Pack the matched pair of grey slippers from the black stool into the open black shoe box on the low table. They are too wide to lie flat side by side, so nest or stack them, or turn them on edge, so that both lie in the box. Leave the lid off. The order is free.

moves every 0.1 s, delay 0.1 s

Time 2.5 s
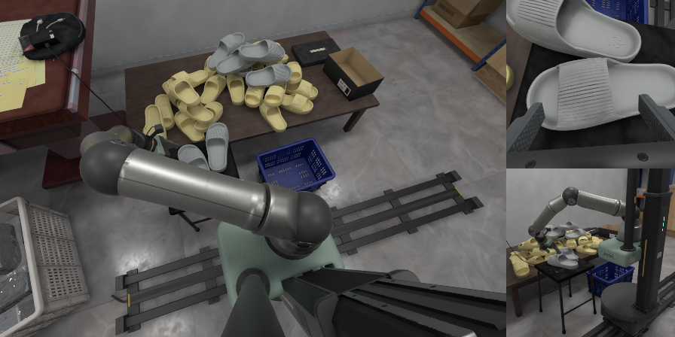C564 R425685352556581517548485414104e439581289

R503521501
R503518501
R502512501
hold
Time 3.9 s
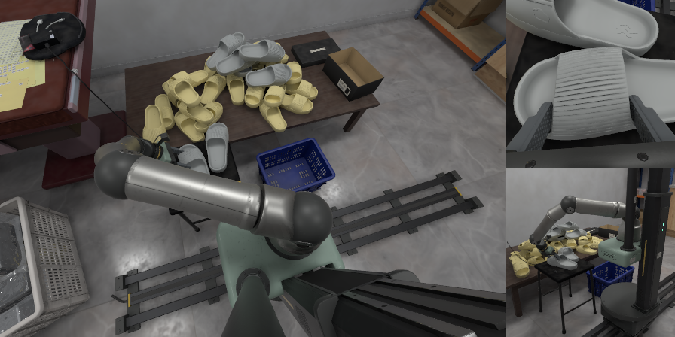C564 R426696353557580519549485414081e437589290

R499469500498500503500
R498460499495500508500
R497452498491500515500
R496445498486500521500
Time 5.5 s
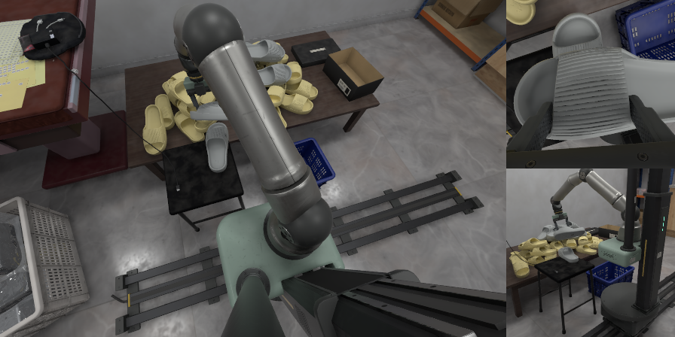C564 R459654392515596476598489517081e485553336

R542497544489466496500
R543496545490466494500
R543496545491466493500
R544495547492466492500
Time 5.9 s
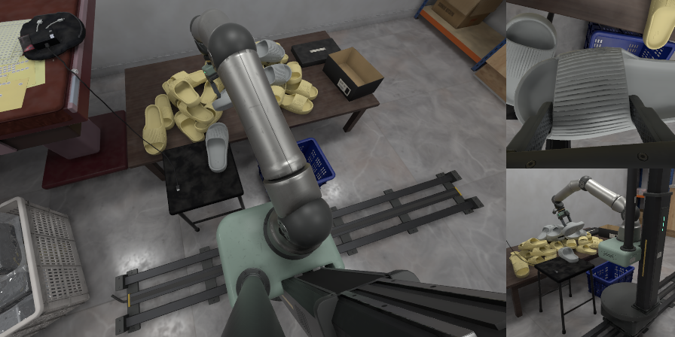C564 R481652415537589474571491570081e491572352

R543495548493466491500
R542496549494466490500
R542496550496466489500
R541495550498466488500
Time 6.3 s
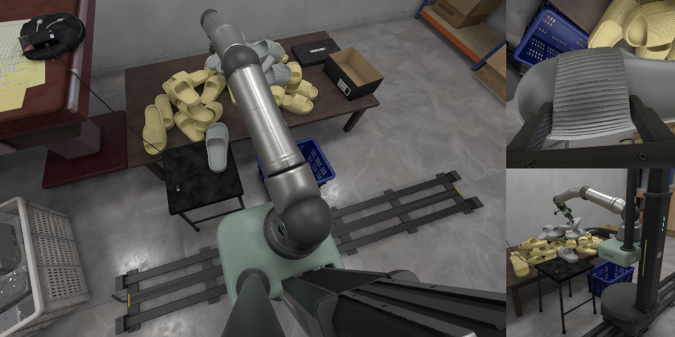C564 R500650436558581489526494596081e495587359

R541494552500466488500
R540494553501465488500
R540494553502465488500
R537493552503465489500
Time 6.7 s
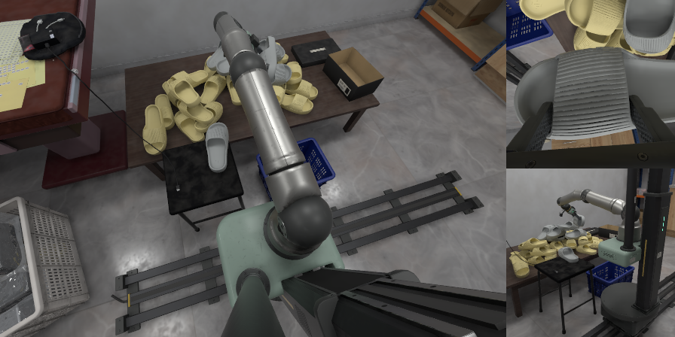C564 R516648456569570517480496598081e498588360

R526495539503474492500
R510497517502488497500
hold
hold
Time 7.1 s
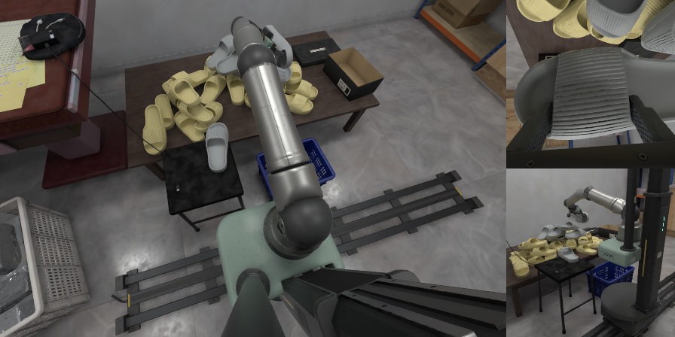C564 R528646472565562544446497584081e503583361

hold
hold
hold
B500496500
B500489500
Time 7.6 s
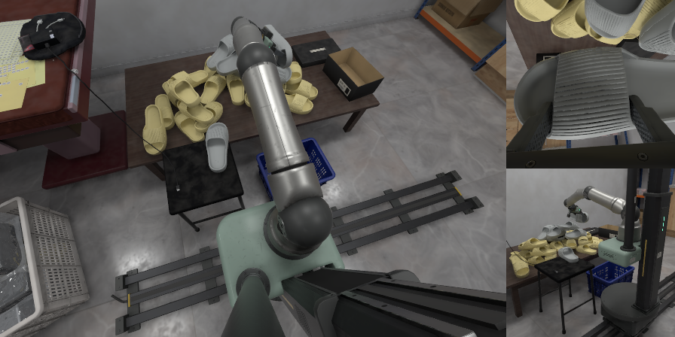C564 R527646472565562544446497584081e503583361

B500482500
B500475500
B500468500
B500462499
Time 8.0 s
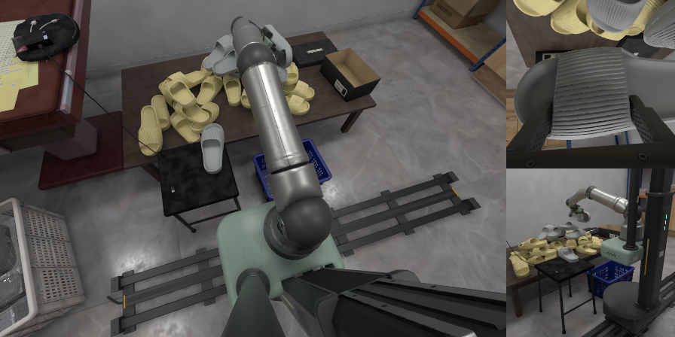C564 R527646472565562544446497584081e503583361

B500456499
B500451500
B500446500
B500442500
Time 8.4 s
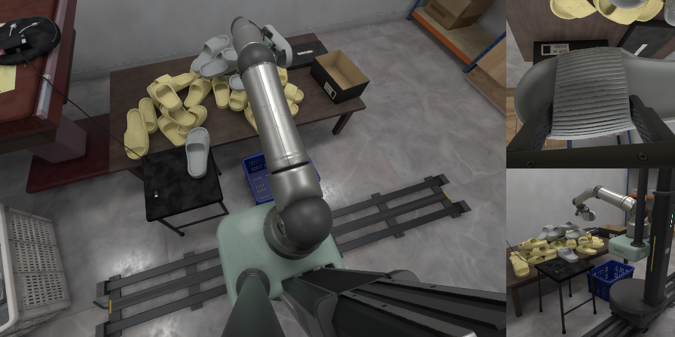C564 R527646472565562544446497584081e506583361

B500438499
B501435499
B501432499
B500431500
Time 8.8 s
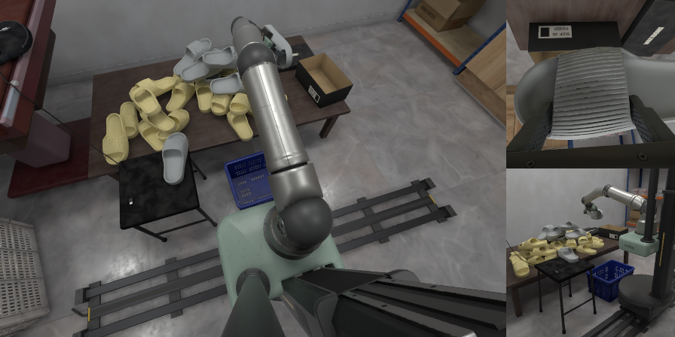C564 R527646472565562544446497584081e506583361

B500429500
B500429499
B500430499
B501431500
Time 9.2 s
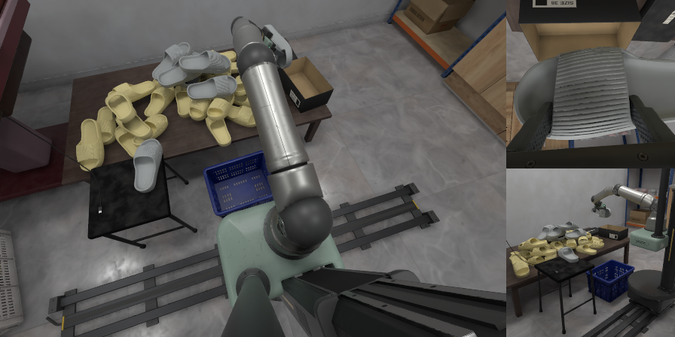C564 R527646472565562544446497584081e506583362

B501433500
B500435499
B500438499
B501442500
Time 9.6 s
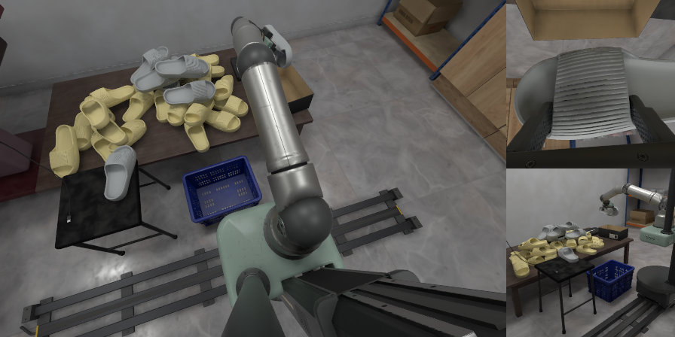C564 R527646472565562544446497584081e503583361

B501446500
B500451499
B500457499
B500463500
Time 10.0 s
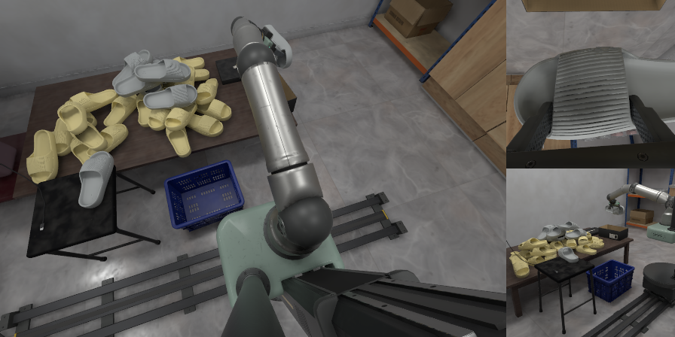C564 R527646472565562544446497584081e505583361

B500469500
B501476500
B501483500
B500490500
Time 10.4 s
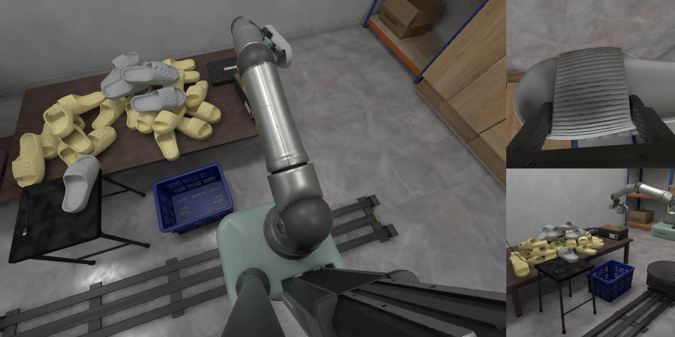C564 R527646472565562544446497584081e503583361

hold
hold
hold
R500502500
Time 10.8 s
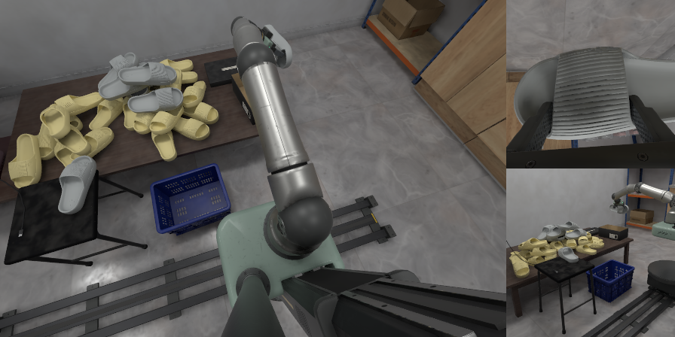C564 R527646472565562544446497584081e503583361

R500507500e500507500
R500513500e500514500
R500519500e500519500
R500523500e500522500
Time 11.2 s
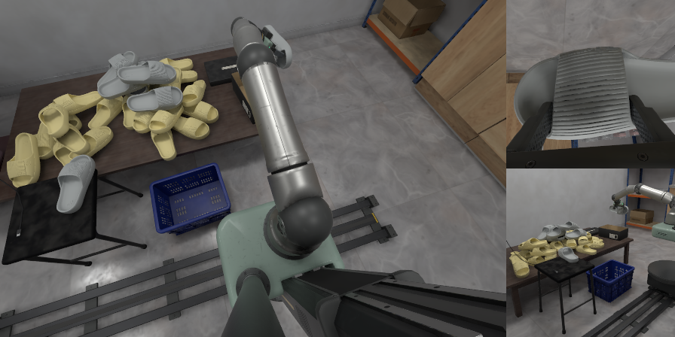C564 R527647472565562544446497584081e503585361

R500525500e500523500
R500524500e499523500
R500521500e499521500
R500520500e500520500
